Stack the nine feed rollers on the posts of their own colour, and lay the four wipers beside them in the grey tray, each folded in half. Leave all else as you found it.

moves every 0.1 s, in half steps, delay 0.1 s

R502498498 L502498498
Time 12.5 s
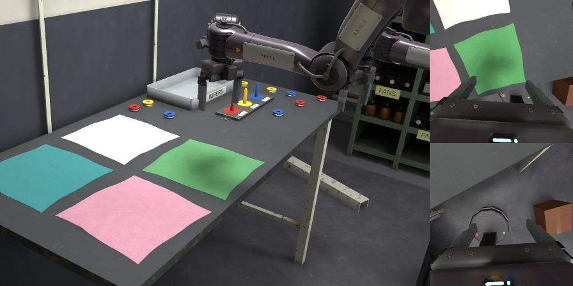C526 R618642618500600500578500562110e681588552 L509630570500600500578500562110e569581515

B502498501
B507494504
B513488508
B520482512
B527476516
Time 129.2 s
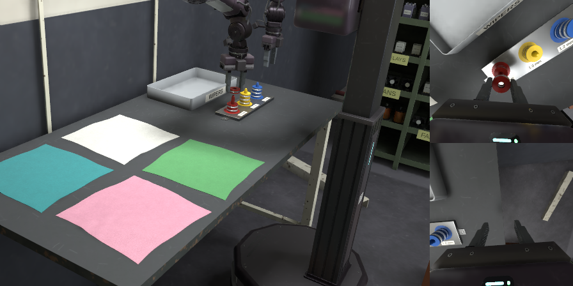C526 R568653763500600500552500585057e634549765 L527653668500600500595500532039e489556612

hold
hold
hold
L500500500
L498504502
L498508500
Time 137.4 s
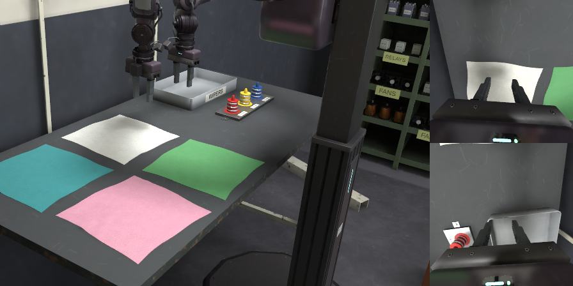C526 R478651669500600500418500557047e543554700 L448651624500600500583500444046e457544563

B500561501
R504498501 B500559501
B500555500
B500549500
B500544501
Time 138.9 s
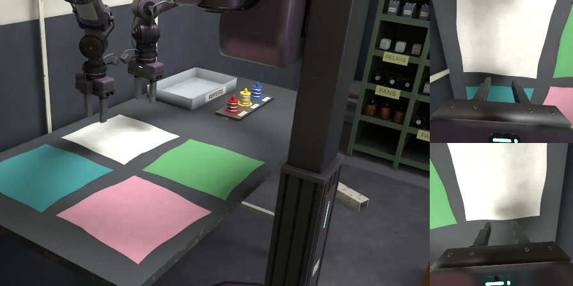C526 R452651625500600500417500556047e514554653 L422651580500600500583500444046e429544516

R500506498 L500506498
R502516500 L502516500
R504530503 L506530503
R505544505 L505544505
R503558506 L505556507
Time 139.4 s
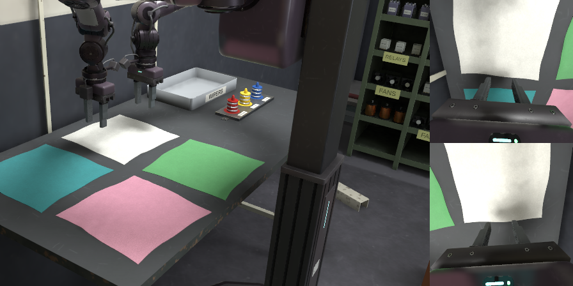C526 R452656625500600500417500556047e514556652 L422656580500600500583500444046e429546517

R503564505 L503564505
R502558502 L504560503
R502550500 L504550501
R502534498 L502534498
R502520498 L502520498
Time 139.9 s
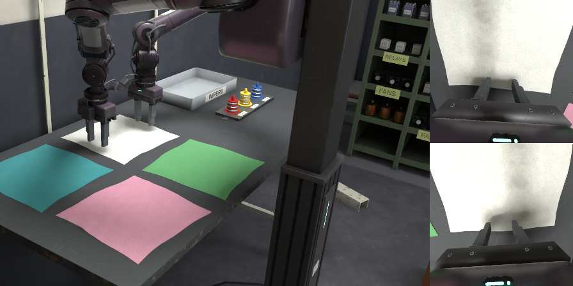C526 R452672626500600500417501556047e513564648 L422672582501600500583499444046e433556523

R502508498
L502500498
hold
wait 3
L502498500
hold
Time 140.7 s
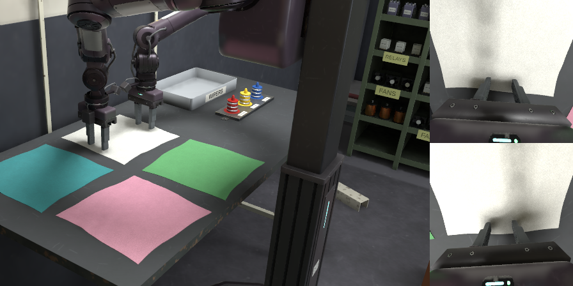C526 R452674626500600500417500556047e512566647 L422674582500600500583500444046e434558523

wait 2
R502500500 L502500498
R502504500 L502502498
R502506498 L502502498
R502508498 L502502498
L502502498
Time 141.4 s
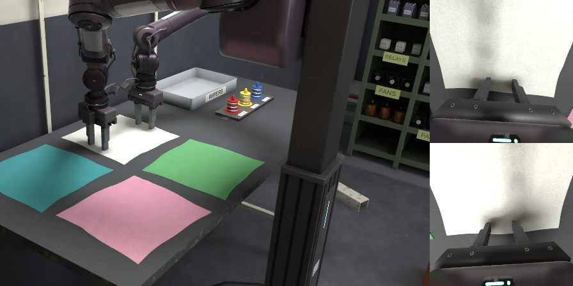C526 R452674626500600500417500556047e512566647 L422674582500600500583500444046e434559524

L502504498
R502508498500500500490 L502504498500500500490
R502508498500500500490 L502504498500500500490
R502508498500500500490 L502504498500500500490
R502508498500500500490
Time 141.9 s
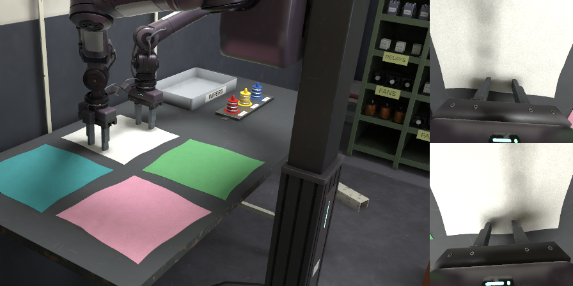C526 R452674626500600500417500556039e512566646 L422674582500600500583500444046e434559524

R502508498500500500490
R502506498500500500490 L502504498500500500490
R502506498500500500490 L502504498500500500490
R502506498500500500490 L500504498500500500490
R504506499500500500490 L500504498500500500490
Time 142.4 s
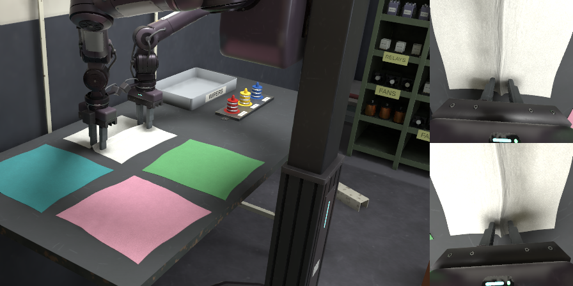C526 R452674626500600501417500556029e512566646 L422674582500600500583500444021e434559524

R504506499500500500490 L502504498500500498491
R504506501500500500490 L502504498500500498491
R504506501500500500490 L503504496500500500495
R504506501500500500491 L503504496500500500495
R504506501500500500495
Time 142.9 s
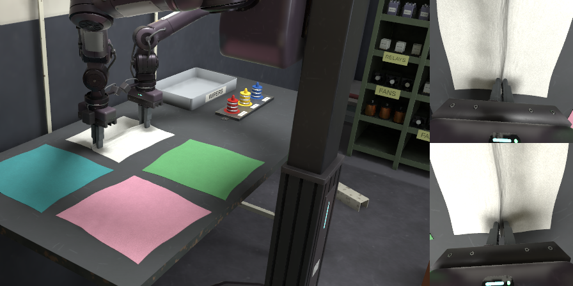C526 R452674626500600501417500556008e512566646 L422674582500600500583500444003e434559524

hold
hold
R502508500
R502506500 L503506496
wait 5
L503504496
hold
hold
L503506496
hold
hold
L503504496
hold
L503506496
hold
hold
hold
hold
L503504496
R502508500
L503506496
R502506500
hold
hold
hold
L503504496
hold
hold
hold
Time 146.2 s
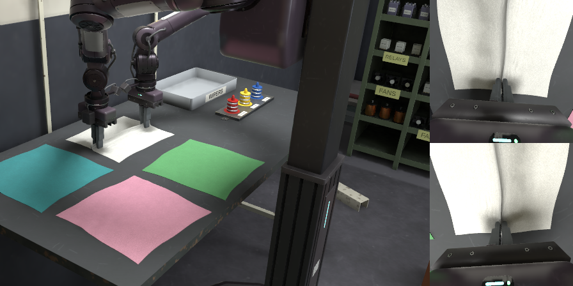C526 R452674626500600501417500556003e512566646 L422674582500600500583500444003e434559524

L503506496
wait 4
R502500500 L503500496
R502492500 L505492497
R502478500 L503478496
R502464500 L502462498
R504454499 L502452498
R504448499 L504448499
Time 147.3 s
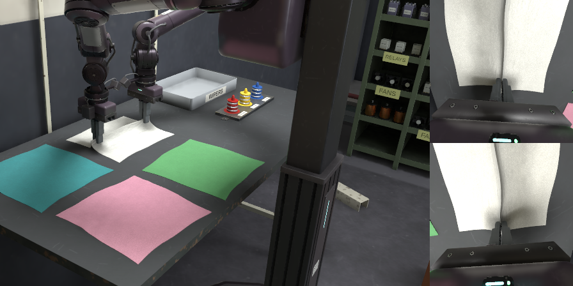C526 R452669626500600501417500556003e513564648 L422669582500600500583500444003e433556522

R502446498 L502446498
R500448500 L501448496
R500448500500500502500 L500448500502500502500
R500448500501500504500 L500448500503498505500
R498448502505500509500 L500448500505498509500e492470483
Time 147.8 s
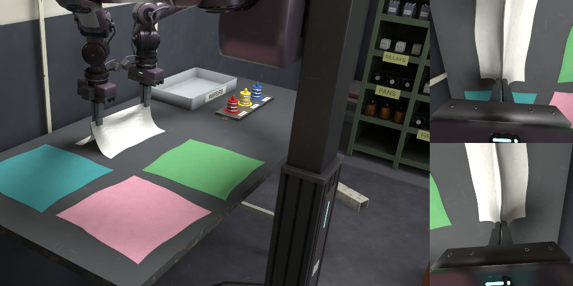C526 R452654626499600501417499556003e515558653 L422654582499600501583502444003e430549518

R496448501509498511500e510472516 L498446502506500513500e497466481
R495446503508498513500e510468514 L496446501508500513500e494468483
R494446503508500513500 L494446503508498513500
R494450503508500513500 L494450501508498513500
R493450505508498513500 L495448503508500513500
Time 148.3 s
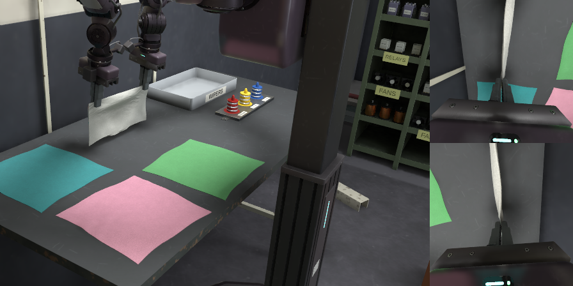C526 R450640627487599508418485555003e519550657 L421640583487599508583515446003e428540511

R493452505507498511500 L495452503507500511500
R495458503505500509500 L496460501505500509500
R498472502503500506500e503482505 L498472502503500506500
R498484500503500505500e498480502 L500482500503500505500
R500492500
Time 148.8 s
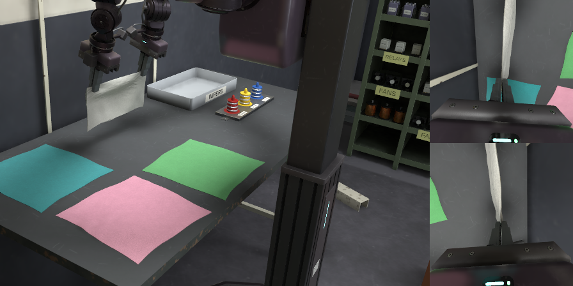C526 R448629628478597513419475553003e522545660 L420629584479597513581525447003e427534507

hold
hold
hold
L502498498
hold
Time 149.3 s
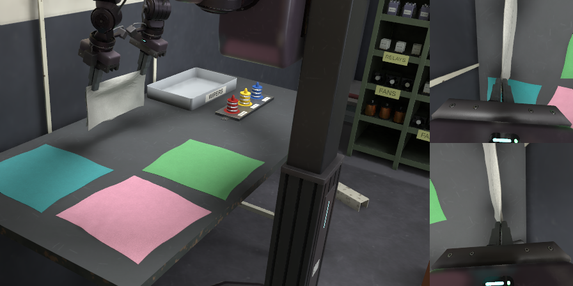C526 R448629629478597513419475553003e522544660 L419629584478597514581526447003e427534506

hold
hold
hold
hold
hold
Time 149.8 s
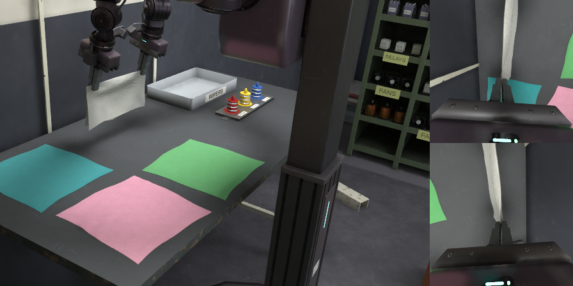C526 R448629628478597513419475553003e522544660 L419629584478597514581526447003e427534506

hold
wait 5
B500497500
B500490500
B500482499
B500475499
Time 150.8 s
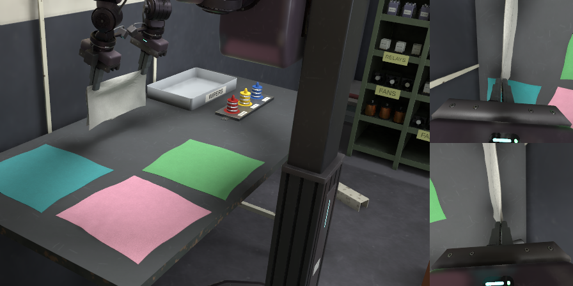C526 R449629630478597513419475553003e523544661 L420629585479597514581526447003e428534508

B500468499
B500461499
B500455499
R504498501 B501450498
B501446498
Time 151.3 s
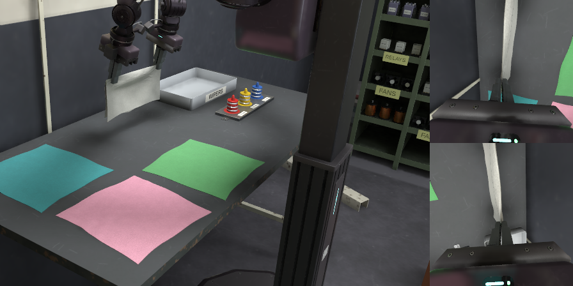C526 R460629649478597513419475553003e533544678 L431629604479597514581526447003e438534524

B500442498
B500439498
B500437498
B500437498
B500437498
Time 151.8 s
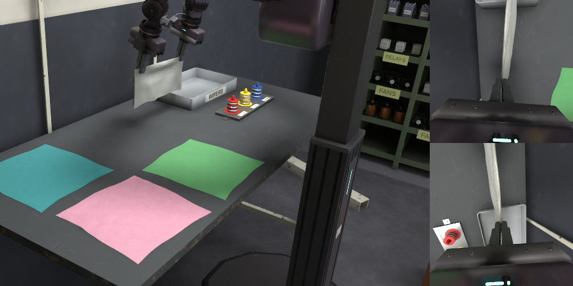C526 R478629678478597513420475554003e550544706 L449629634479597514580526446003e454534553

B501438498
B501440499
B500443499
B500446498
B500451498
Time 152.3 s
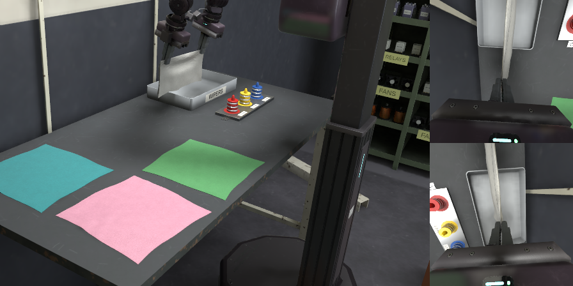C526 R496629707478597513420475555003e568544735 L466629663479597514580525446003e471534582

B500456499
B500462499
B500469499
B500477499
B500484500
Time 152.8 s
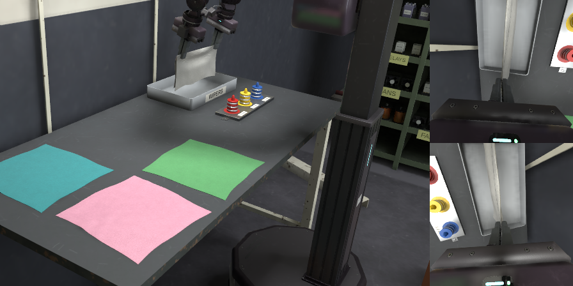C526 R508629726478597513420475555003e581544754 L478629682479597514580526445003e483534603

B500492500
hold
hold
hold
hold
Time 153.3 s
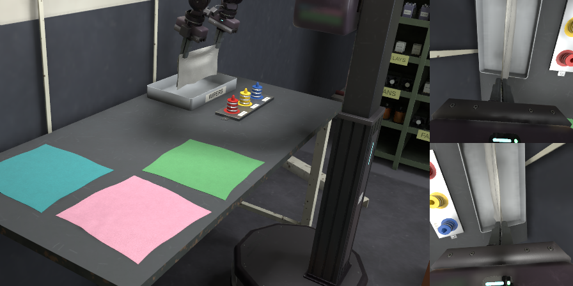C526 R509629728478597514420475555003e583544758 L479629684479597514580526445003e485534606

hold
hold
hold
hold
hold
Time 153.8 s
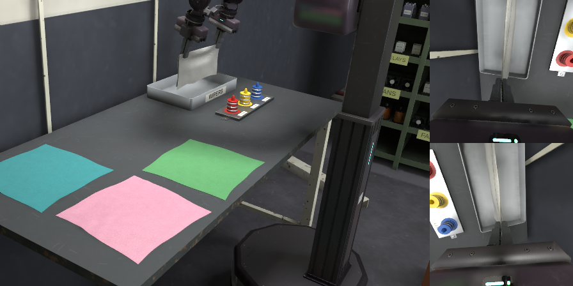C526 R509629728478597514420475555003e584544758 L479629685479597514580526445003e485534606

hold
R484498516502498502500 L486500516500498502500
R467500536503496505500 L471500534501496504500
R459502545503496505500 L464502541503496506500
R460504543505498505500 L464504539505498507500
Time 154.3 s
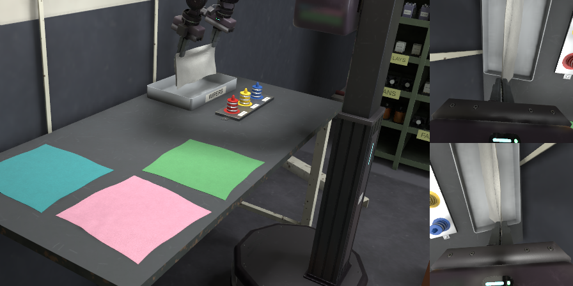C526 R504629733476596515420472553003e583544758 L475629689477596514580527447003e486534610

R461504537507498507500 L465504535505498507500
R463506533507498509500 L467506532507498509500
R465508532507498511500 L470510530509498511500
R468514528508498513500 L470514526508498513500
R473524522510500516500 L473524520508500515500e503516519
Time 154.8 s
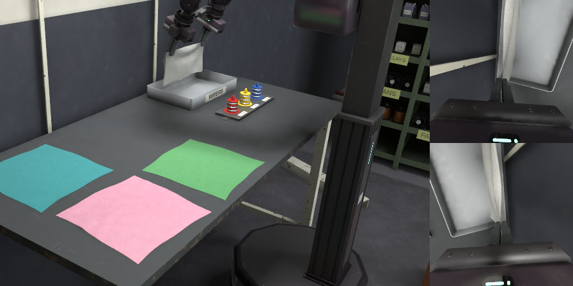C526 R493632744469593519421464550003e581545756 L465632699469593519579537450003e487537616

R478536515510500516500 L478536515510500516500e502520512
R487542508508500515500e499520496 L485542508510500514500
R494542501508500513500 L494544501508500513500
R505538497507500511500 L505538497507500511500
R513534492505500509500 L513532492505500507500
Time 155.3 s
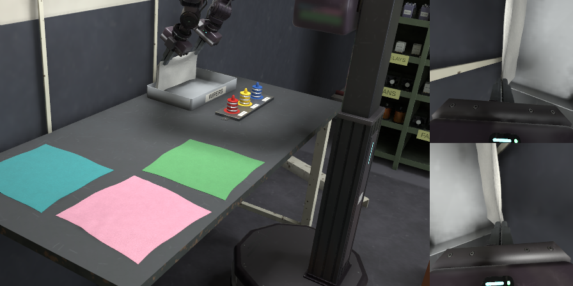C526 R489643747458587527427450546003e582550756 L460643702457586526573550454003e488543619

R518528488503500506500 L518528488503500506500
R520524487503500505500 L520526487503500505500
R522522485501498504500 L522522485503500505500
R525522483501498504500 L525522481
R527522482502500502500 L527524484502500502500
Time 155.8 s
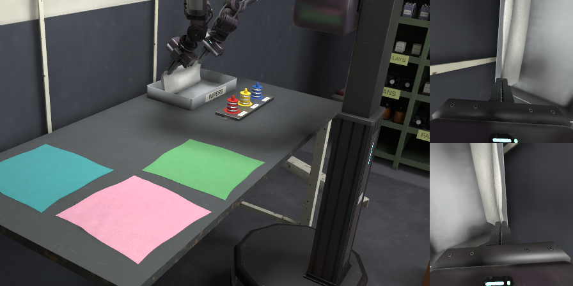C526 R493650744453584529429445544003e585554757 L466650699453584529571555455003e488548617

R527522484502502502500 L527522484502500502500
R527524484502500502500 L527522484502500502500
R527524484 L525524483
R524522485502500502500 L525524483502500502500e503512505
R524522485 L524522485e503510506
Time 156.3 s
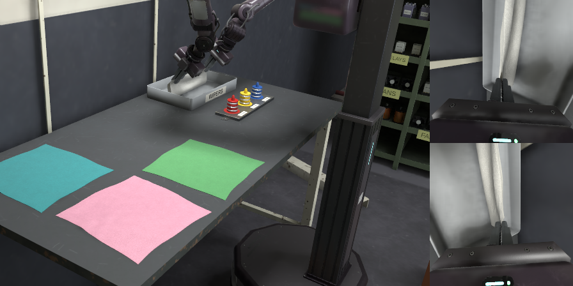C526 R500657740452582530430443544003e588558757 L472657695452582530570557456003e488552616

R524522485e498506498 L524522485
R522522487 L522522485
R520520487 L520520487
R520520487 L520520487
R518518488 L520520489
